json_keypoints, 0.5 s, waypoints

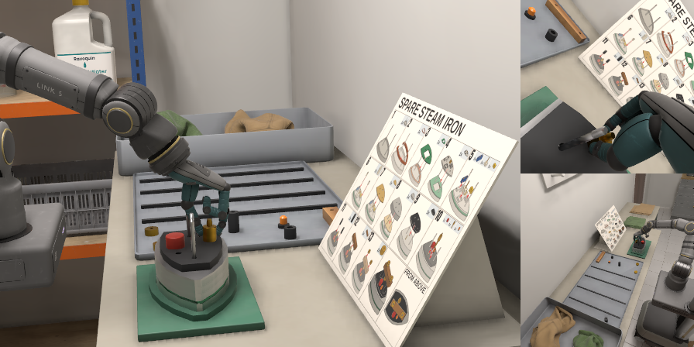R 436 -299 96, -1 -3 -100, 100 0 -1, 6, tips 14 27 103, 13 53 105, 5 38 52. Base. Camera 355 -1471 467, 13 96 -24, 99 -15 -4
{"arm": {"points": [437.7, -295.7, 215.9, 423.5, -299.3, 96.1, 449.0, -299.3, 95.8], "thumb": [13.9, 27.0, 103.3], "index": [12.8, 52.6, 105.3], "middle": [5.4, 37.7, 52.5]}, "base": [0.0, 0.0, 0.000]}

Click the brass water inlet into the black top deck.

{"arm": {"points": [438.4, -295.9, 200.3, 426.3, -299.1, 80.5, 446.3, -299.1, 80.1], "thumb": [19.4, 65.8, 78.6], "index": [23.1, 11.1, 76.3], "middle": [5.4, 37.7, 52.4]}}
